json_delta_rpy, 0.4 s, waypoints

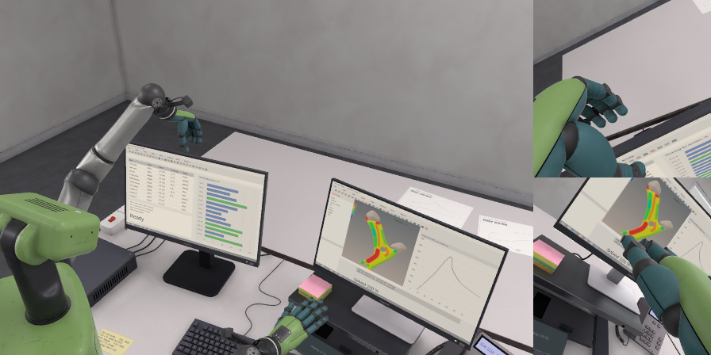R 587 -21 261, 54 21 -82, 76 29 58, 30, tips 55 104 75, 27 143 97, 4 153 102, -18 145 97, -40 124 84. L 526 572 557, 11 -18 -98, -76 -65 4, 57, tips 15 -11 124, 21 -83 125, 4 -83 125, -13 -83 121, -28 -87 109. Camera 133 -762 1306, 37 76 -54, 90 -44 0

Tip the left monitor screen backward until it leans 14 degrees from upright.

{"right": {"position": {"x": -0.2, "y": 0.2, "z": 0.2}, "thumb": {"thumb_x": 1.0, "thumb_y": 0.3, "thumb_z": 0.1}, "index": {"index_x": -0.1, "index_y": 0.1, "index_z": -0.1}, "middle": {"middle_x": 0.6, "middle_y": 0.1, "middle_z": 0.9}, "ring": {"ring_x": -0.1, "ring_y": 0.0, "ring_z": 0.0}, "little": {"little_x": 0.2, "little_y": 0.2, "little_z": -1.0}}, "left": {"position": {"x": -49.6, "y": -36.8, "z": 9.8}, "rotation": {"roll": 11.1, "pitch": -7.5, "yaw": -1.1}, "grip": 1.00, "thumb": {"thumb_x": 0.0, "thumb_y": 22.0, "thumb_z": -0.9}, "index": {"index_x": 0.1, "index_y": -22.1, "index_z": -0.7}, "middle": {"middle_x": 0.0, "middle_y": -24.1, "middle_z": 0.2}, "ring": {"ring_x": 0.0, "ring_y": -23.3, "ring_z": 0.1}, "little": {"little_x": 0.9, "little_y": -13.9, "little_z": -4.9}}}
